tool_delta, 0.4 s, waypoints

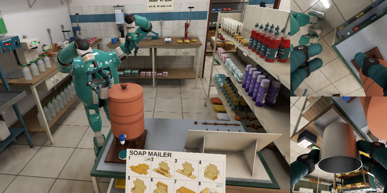R -227 404 858, 38 85 -36, 68 1 73, 48, tips 0 -33 145, 12 32 146, -12 33 146. L -109 375 1394, 0 100 0, 72 0 -69, 46, tips 0 32 146, 12 -31 147, -12 -31 146. Base. Camera 1666, -2 47 88, 100 4 0

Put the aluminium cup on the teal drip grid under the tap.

R500498500500500500485t500508498i500495499m500492499 L498500500500500500501t500501500i500500500m500500500 B520454532
